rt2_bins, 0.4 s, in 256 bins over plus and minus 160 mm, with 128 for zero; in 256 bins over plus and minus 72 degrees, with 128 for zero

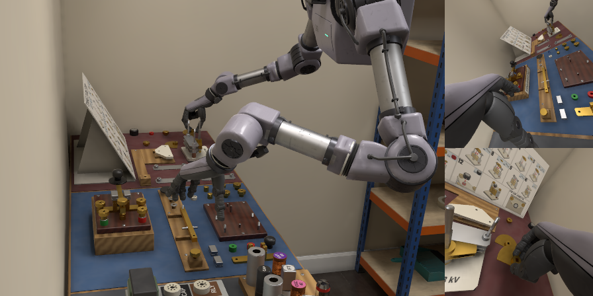R 401 -619 65, 6 -1 -100, 98 -20 6, 12, tips 15 32 124, 22 60 125, 5 59 125, -12 41 58, -27 38 53. L 368 289 189, 3 -4 -100, -64 77 -5, 96, tips 15 12 123, 26 -105 124, 5 -106 125, -16 -106 122, -40 -102 103. Base. Camera 390 1381 721, -5 -94 -34, -100 3 5

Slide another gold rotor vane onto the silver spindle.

0 123 148 194 128 128 128 255 127 124 129 128 130 128 128 129 129 128 130 126 128 128 127 128 128 128 128 128 128 0 128 128 128 128 128 128 128 128 128 128 128 128 128 128 128 128 128 128
